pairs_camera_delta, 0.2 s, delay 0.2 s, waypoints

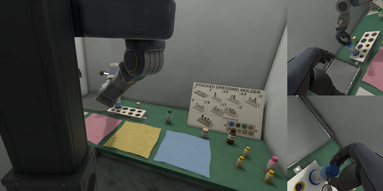R -196 -18 1115, -3 94 35, -2 -35 94, 21, tips 16 28 124, 24 64 125, 6 64 125, -10 43 56, -22 42 51. L -458 -105 938, 18 85 49, -79 42 -44, 96, tips 15 12 123, 21 -106 124, 4 -106 125, -13 -107 122, -28 -104 102. Base. Camera 541, 3 -93 -36

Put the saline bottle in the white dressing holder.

R: position x=+1 y=+3 z=+0 rotation rx=+0.3 ry=+0.1 rz=+0.0 grip=-14 thumb thumb_x=+2 thumb_y=+18 thumb_z=-6 index index_x=-1 index_y=-9 index_z=-2 middle middle_x=+0 middle_y=-10 middle_z=-4 ring ring_x=+0 ring_y=+0 ring_z=+0 little little_x=+0 little_y=+0 little_z=+0 | L: position x=+0 y=+0 z=+0 rotation rx=-0.1 ry=-0.3 rz=+0.2
